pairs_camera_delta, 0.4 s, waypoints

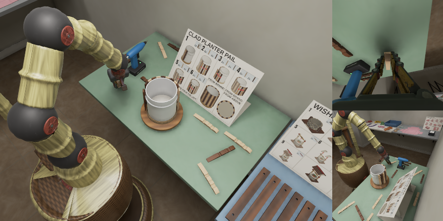R -252 -147 1250, -20 19 96, -90 37 -25, 19. Base. Camera 1001, 0 -55 -83

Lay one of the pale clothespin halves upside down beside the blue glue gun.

position x=-1 y=+4 z=+13 rotation rx=-13.4 ry=+6.0 rz=-4.0 grip=-1 | base forward=+0 left=+0 turn_left=+0.0
